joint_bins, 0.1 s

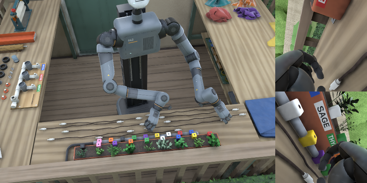R joints 44 19 -75 83 -1 -112 81, 545 -89 34, -4 -58 -81, 91 -35 21, 5, tips 17 31 107, 25 62 109, 6 44 75, -13 40 66. L joints 15 33 -19 83 -11 -60 21, 634 432 36, 4 58 -82, -100 -3 -8, 5, tips 17 -31 108, 25 -61 109, 6 -44 75, -13 -40 67. Torso joints 733. Base. Camera 1265 -318 1412, -59 14 -80, 27 96 -3

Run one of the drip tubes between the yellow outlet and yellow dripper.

127 127 127 126 128 129 129 14 128 128 128 128 128 128 128 128 128 128 128 128 128 127 128 127 127 130 129 14 128 128 128 128 128 128 128 128 128 128 128 128 128 128 128 128
